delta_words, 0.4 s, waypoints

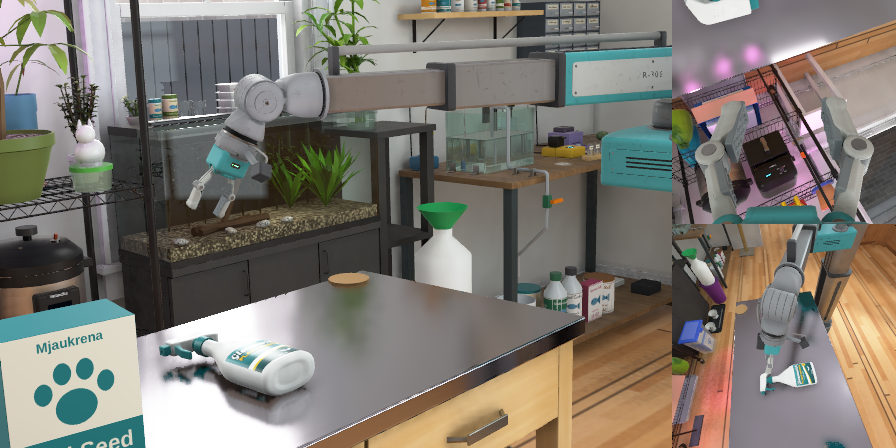R -220 277 1498, -48 88 -5, -65 -39 -65, 45. Camera 1459, -1 20 98, 100 4 0

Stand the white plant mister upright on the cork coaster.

R down 107 tipleft 1
